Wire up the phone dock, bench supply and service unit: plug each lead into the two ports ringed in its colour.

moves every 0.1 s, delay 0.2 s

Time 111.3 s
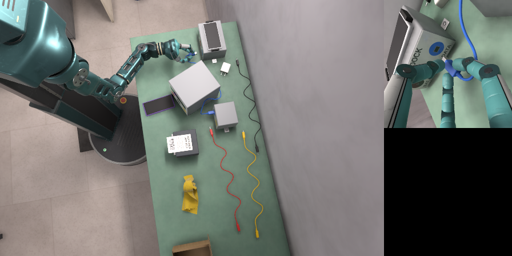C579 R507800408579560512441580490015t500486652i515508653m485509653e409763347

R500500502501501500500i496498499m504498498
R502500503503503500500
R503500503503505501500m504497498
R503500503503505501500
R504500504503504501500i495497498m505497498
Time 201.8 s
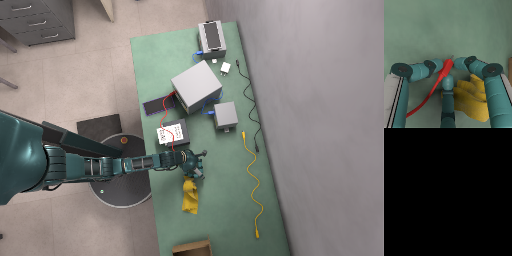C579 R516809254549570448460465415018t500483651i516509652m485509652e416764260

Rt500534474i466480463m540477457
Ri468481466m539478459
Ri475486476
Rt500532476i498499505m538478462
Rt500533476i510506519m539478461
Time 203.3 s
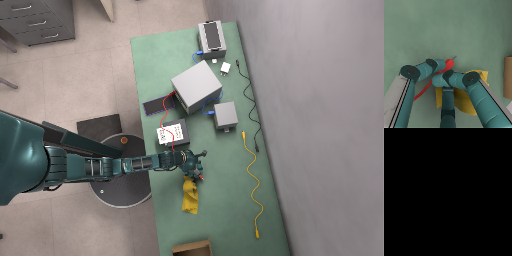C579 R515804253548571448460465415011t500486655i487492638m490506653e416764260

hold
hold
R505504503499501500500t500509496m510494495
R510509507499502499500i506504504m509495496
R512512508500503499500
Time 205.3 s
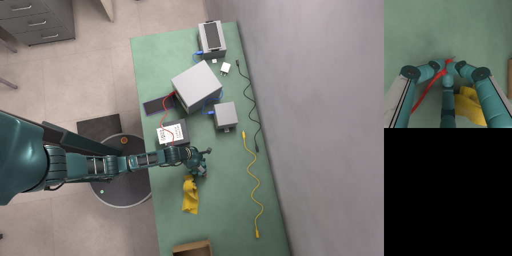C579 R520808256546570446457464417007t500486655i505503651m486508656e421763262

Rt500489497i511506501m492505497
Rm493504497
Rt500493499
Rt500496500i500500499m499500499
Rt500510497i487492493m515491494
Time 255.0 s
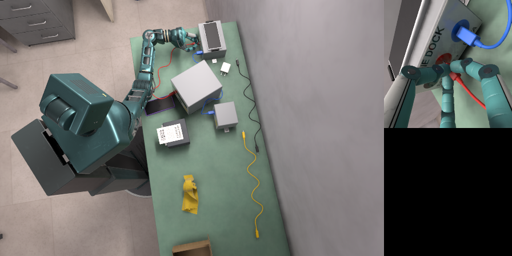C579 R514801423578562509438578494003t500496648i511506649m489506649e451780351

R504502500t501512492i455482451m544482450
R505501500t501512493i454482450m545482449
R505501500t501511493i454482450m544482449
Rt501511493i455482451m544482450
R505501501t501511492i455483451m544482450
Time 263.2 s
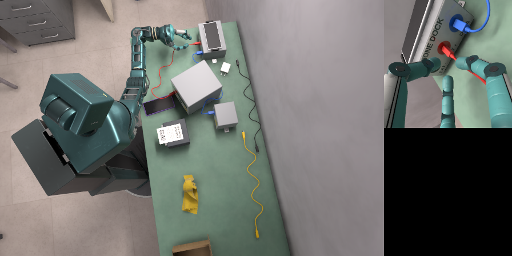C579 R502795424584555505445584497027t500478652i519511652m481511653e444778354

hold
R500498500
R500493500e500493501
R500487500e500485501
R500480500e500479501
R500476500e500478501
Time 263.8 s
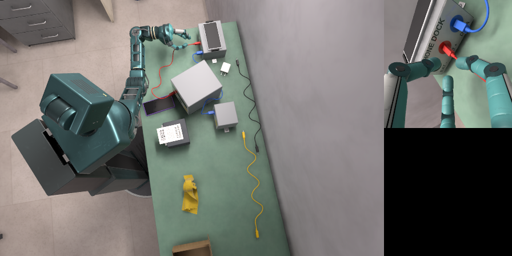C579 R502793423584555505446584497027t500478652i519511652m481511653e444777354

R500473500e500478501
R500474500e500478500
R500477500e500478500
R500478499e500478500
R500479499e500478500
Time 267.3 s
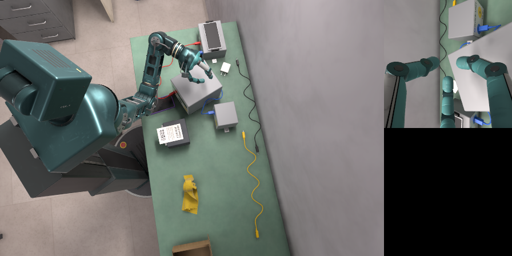C579 R524752354562570466440571536030t500476652i520512652m480512653e457759327

R511496470501507502500
R508497479500505501500
R504498490
R501500497
hold
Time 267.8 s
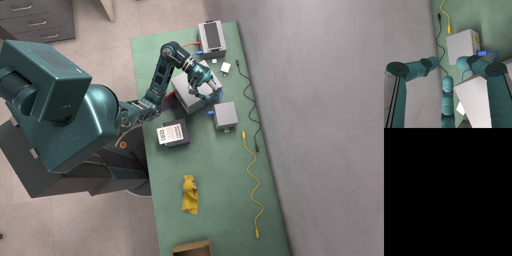C579 R530750335553574458442568546030t500476652i520512652m480512653e462760322

hold
B500500499
B503500492
B508500479
R501500500500501500500 B514500463
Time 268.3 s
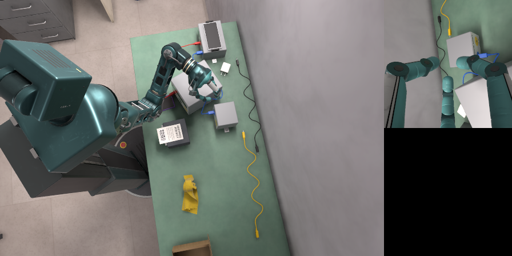C579 R530750334553573458443568546030t500476652i520512652m480512653e462760322

B518499449
B522499438
B525498431
B526498428
R500500499 B526498429
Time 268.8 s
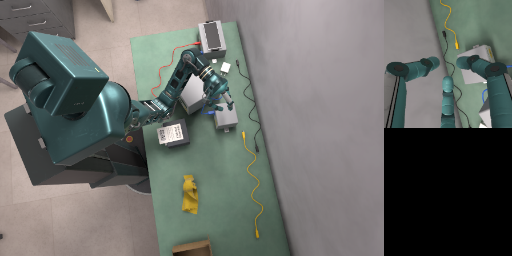C579 R545750320545573449452568556030t500476652i520512652m480512653e474760321

B525498434
B522499440
B518499450
B514499462
B509500477
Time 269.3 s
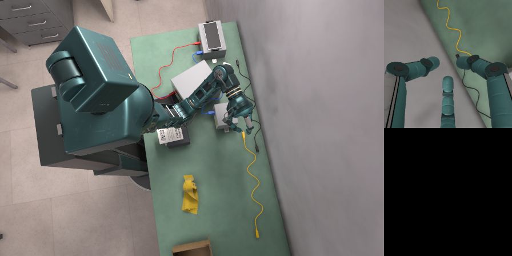C579 R563751296530573439467568566030t500476652i520512652m480512653e494760315

R499499501
R499499502
hold
hold
hold
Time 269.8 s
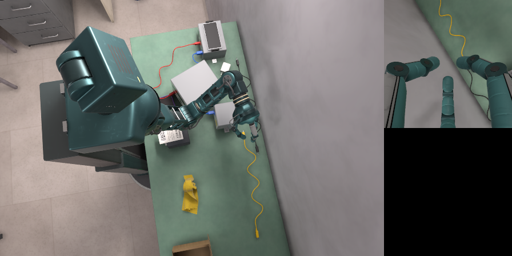C579 R566750291527573438471568568030t500476652i520512652m480512653e499760312

R505511500
R508522500
R512533501500501501500
R515541501
R518547501500501500500
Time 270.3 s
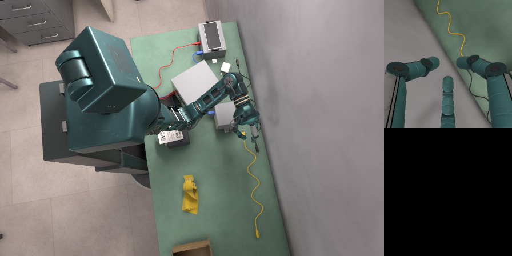C579 R568757291527573438471568568030t500476652i520512652m480512653e498760311

R519549501
R519551501
R518550501500500500500
R516547501
R514542501501499500500
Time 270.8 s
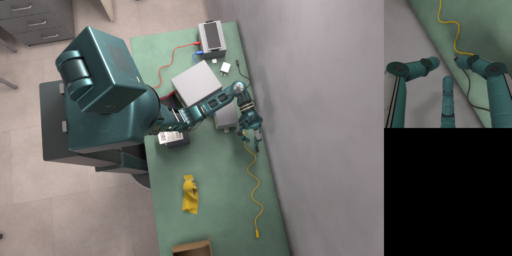C579 R577783291525573437472568568030t500476652i520512652m480512653e499761310

R511533501
R507523501501498500500
R503512501
hold
R500500500
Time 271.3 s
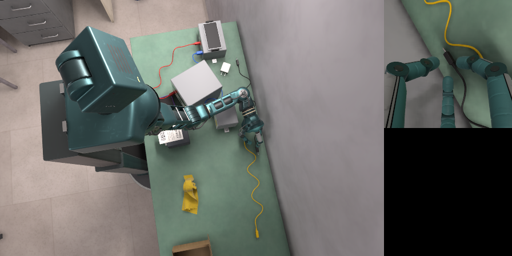C579 R583801291526573437471568567030t500476652i520512652m480512653e504758311

hold
R501500499m501500500
R505502494500499499500t500504499i495497498m506497498
R509505488t500501500i499500500m501500500
R511507485501499500500
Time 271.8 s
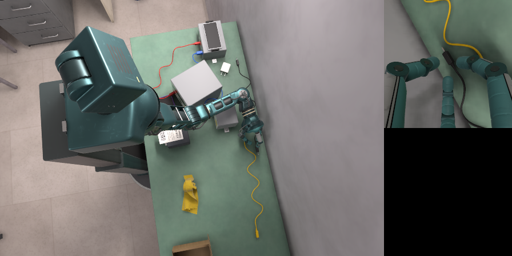C579 R584801291527574438471568568030t500476652i520512652m480512653e504758311

R512507486501499500500
R508508491
R503508495
R501509499
R500509500
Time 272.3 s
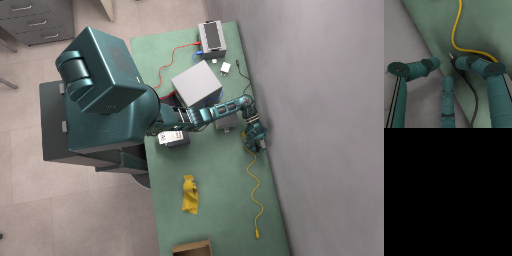C579 R589805285528574439470567568028t500478652i519511652m481511652e507757309

R500509500
R500509500
hold
hold
R500505500t500502500i500500501m501499500
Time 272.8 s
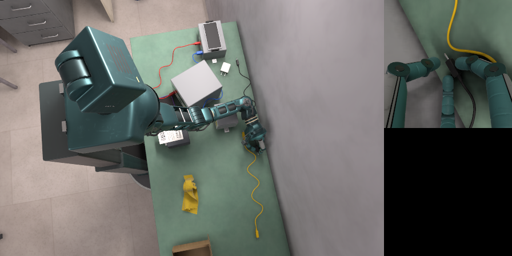C579 R589809284528574439470568567027t500478652i519511652m482511652e509756310

Rt500504500i495497501m503498500
R499506499i498499501m503498501
R499506499t500504500i498499501
Rt500504500i498499501m502499501
Rt500504500i502501501m498501501
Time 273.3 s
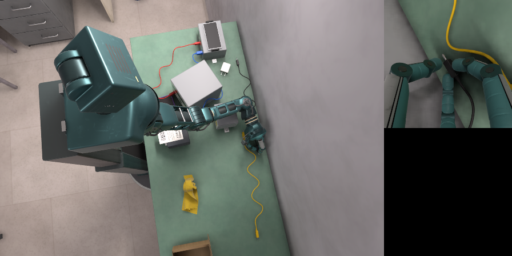C579 R589809285528574439470568567018t500481652i514508651m486508651e510756310

Rt500500501i501501500m499500500
Rt500508496i489494494m512493494
R499505499t500522486i473484480m528484480
Rt500533474i461477462m540477461
Rt500528477i460477457m541476456
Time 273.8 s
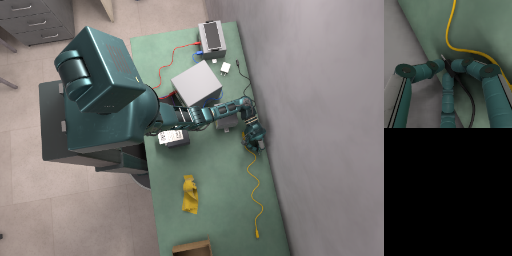C579 R589810285528574439470568568010t500488651i512507650m488507651e510756310

Rt500520484i459476455m541477455
R500503500t500514491i459476454
R500498499t500511493m541477454
R500491499i458477453m541477454
R501485500t500511493i458477452m542477453
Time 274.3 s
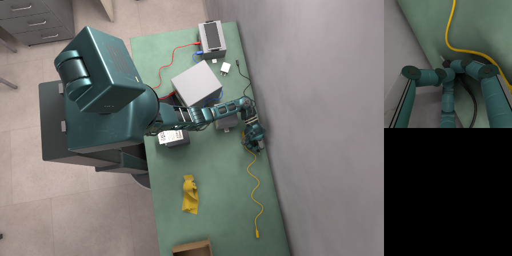C579 R589810285528574439470568568002t500503640i511506650m489506650e510756310

R500482501t500513489i459478456m541478456
R499484500t500512490i460478458m540478458
R499487500t500509492i461479460m539479460
R500493500t500496504i464479465m536479465
Rt500491509i467481470m533481470
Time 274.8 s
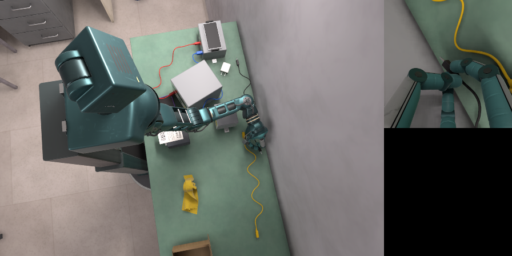C579 R589802284528574439470567568010t500515632i511506650m489506650e507757309

Rt500490509i470483475m530483475
Rt500490507i476486482m524486482
Rt500487509i482490488m518490488
R499493500499499500500t500483511i489494494m511494494
R496484500496498499500t500482511i493496496m507496496
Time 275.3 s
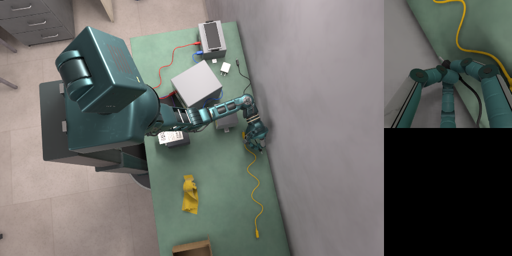C579 R589801284528574439470567568005t500508638i511506650m489506650e507758309

R493472501494498498500t500485509i496497498m504497498
R491460501494499497500t500492507i498499502m501499502
R492452501494499497500t500496503i499499502m500500502
R494449501493499497500
R496447501492500496500t500499500m502499500
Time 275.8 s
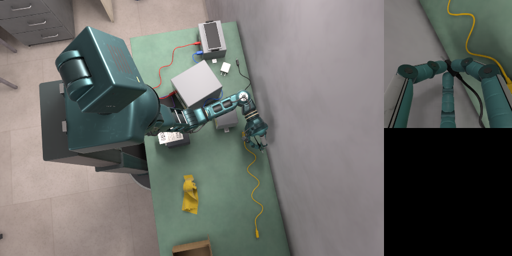C579 R586787285532568434471573561011t500488652i513507653m487507653e502760308

R496447501493501496500
R497447501493501497500i497499499m503498499
R498447501492500497500
R498446501492500496500m504498498
R498447501492500496500i497498498
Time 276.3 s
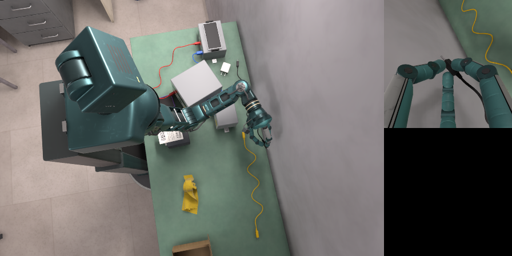C579 R584758285536557426475582551012t500487652i513507654m487508654e501760310

R498447500492501496500
R498447498492501496500m504498497
R498447496492501496500i496498498
R498447493492500496500m504497497
R499448489493500496500
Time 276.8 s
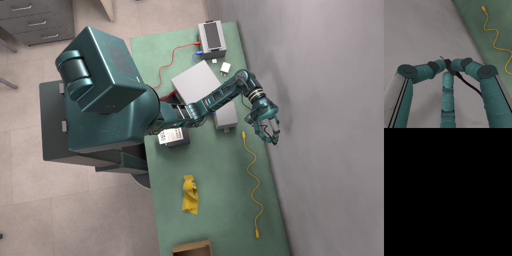C579 R583728285538543418481590539011t500487652i513507653m487507653e507756314

R499449485493501496500m505497498
R500451480492501496500
R501453475492500496500
R501456471492500496500i495497497
R501457468492501496500
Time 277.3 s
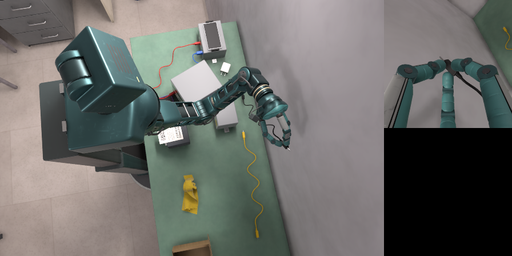C579 R582701277540529413488596526011t500487652i513507653m488507653e516751315

R501460468493501496500
R501464470493501497500m506497497
R501471476494500497500
R501478483496500498500
R500486490
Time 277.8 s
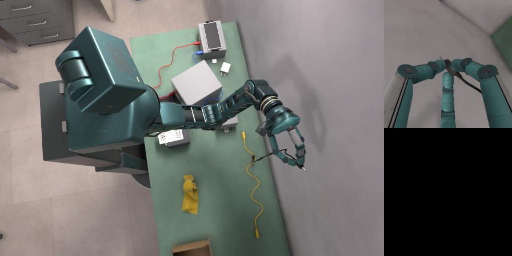C579 R582679260540515410493599514011t500487652i512507653m488507653e526745309

R499494496499500499500i494497497
hold
Rm506496497
hold
hold
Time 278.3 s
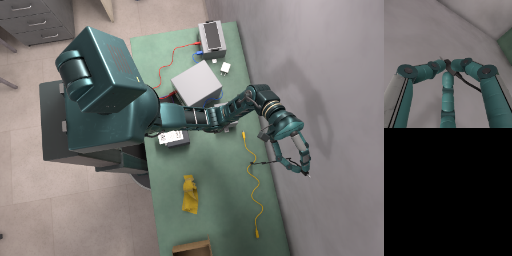C579 R582674257540512409495599511011t500487652i512507653m488507653e529743306

hold
Ri494496497m507496497
hold
hold
Ri493496497
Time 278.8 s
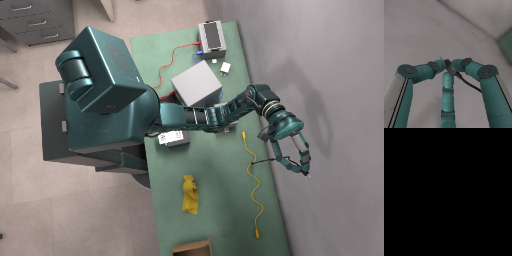C579 R582674257540512409495599511011t500487652i512507653m488507653e529743306

hold
hold
hold
hold
hold
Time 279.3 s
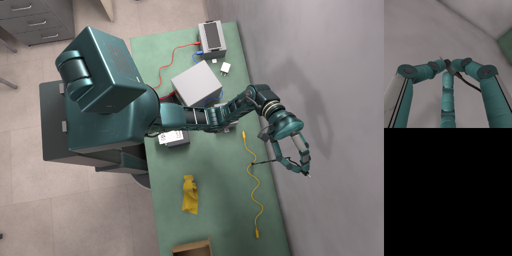C579 R582674257540512409495599511011t500487652i512507653m488507653e529743306

hold
Rm508496496
Ri492496496
hold
hold
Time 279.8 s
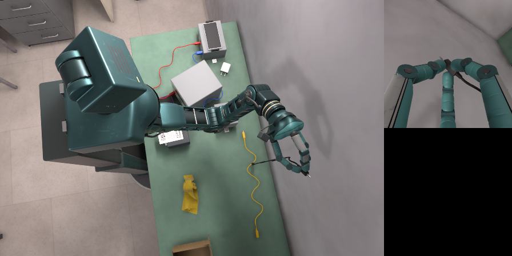C579 R582674257540512409495599511011t500487652i512507653m488507653e529743306

hold
B497500500
B486500500
Ri492495496 B470500501
B456500503
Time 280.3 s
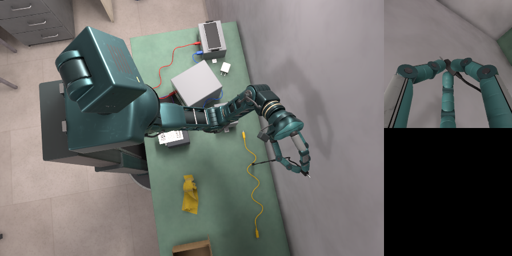C579 R582674257540512409495599511010t500487652i512507653m488507653e528743306

R491496498 B448500503
Rm508495495 B447500503
B453499502
B464499502
B480500500
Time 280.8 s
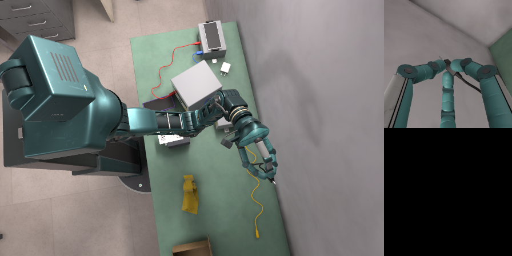C579 R556673252540512409496599511010t500487652i512507653m488507653e506743302

Ri491495496
hold
Rm509495496
hold
Ri491495495
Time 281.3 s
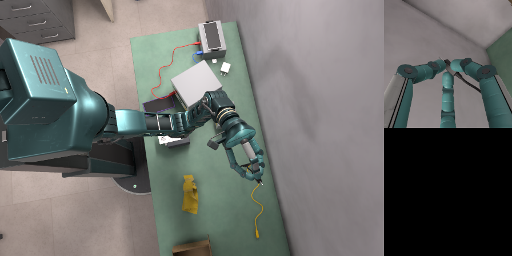C579 R551674252541512409495599511010t500487652i512507653m488507652e496743301

hold
hold
hold
hold
hold
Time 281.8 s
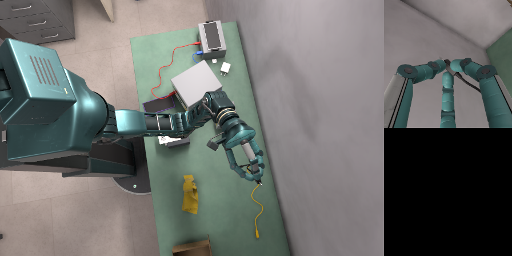C579 R550674252540512409495599511010t500487652i512507653m488507653e496743301

hold
hold
R498510502501499501500t500502500i494497497m506496497
R496521504502497501500t500504498i493496496m508496496
R492532507503496502500t500514493i481489488m519489488
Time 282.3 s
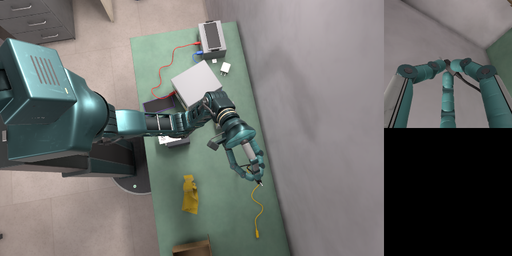C579 R550674252540512409495599511010t500487652i512507653m488507653e496743301

R489540508504495502500t500523485i469482475m531482475
R487545510504493503500t500524483i464479467m536479467
R485547513505492503500t500515489i465480469m535480469
R483546517505492503500t500506496i470483477m530483477
R482544520505493504500t500506495i468482474m532482474
